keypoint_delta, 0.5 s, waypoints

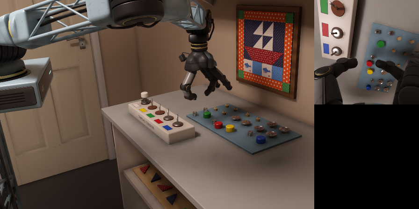R 129 420 1187, -1 100 0, 80 1 60, 46, tips 0 -36 158, 30 122 159, 0 34 161, -30 124 157. Base. Camera 541, -3 35 94, 100 8 0

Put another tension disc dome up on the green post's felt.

R623549511507501488499500510t500500500i500503497m500500500r500499500 B500500500
